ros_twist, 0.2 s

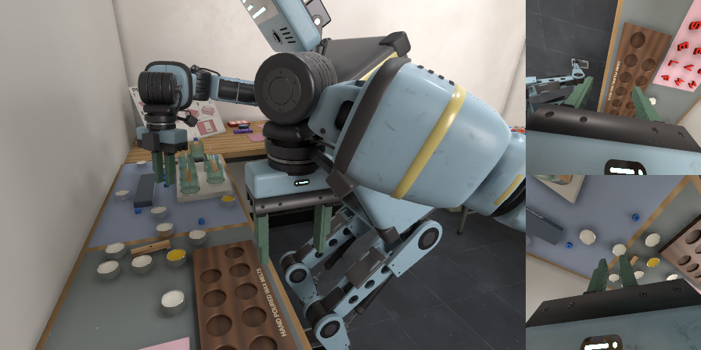R 520 10 128, 8 10 -99, -75 66 0, 22. L 344 390 163, 0 0 -100, 100 -1 0, 70. Base. Camera 467 688 408, -25 -88 -40, -96 28 -2

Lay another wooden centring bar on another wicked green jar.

right_twist: {linear: {x: 0.045, y: 0.120, z: -0.054}, angular: {x: 0.10, y: -0.11, z: -0.65}}
right_gripper: {position: 0.022}
left_twist: {linear: {x: 0.000, y: 0.000, z: 0.000}, angular: {x: 0.00, y: 0.00, z: 0.00}}
left_gripper: {position: 0.070}
cmd_vel: {linear: {x: 0.000, y: 0.000}, angular: {z: 0.00}}
